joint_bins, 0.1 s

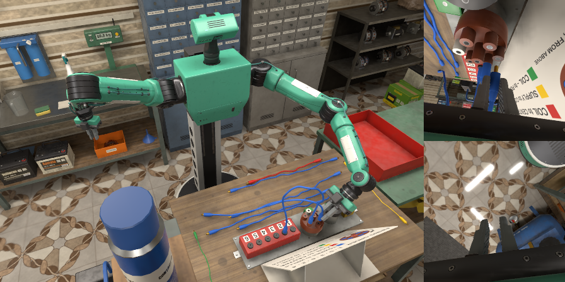R joints 136 45 77 126 75 55 40, -38 -618 239, 1 0 -100, 50 87 0, 17. L joints 74 35 -86 57 127 -67 -82, 742 197 149, -1 -70 -71, 100 -1 0, 15. Torso joints 701. Base. Camera 1209 -430 1128, -72 26 -65, 36 93 -3

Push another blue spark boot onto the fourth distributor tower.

128 128 128 128 128 128 128 40 127 128 128 127 128 128 127 0 128 128 128 128
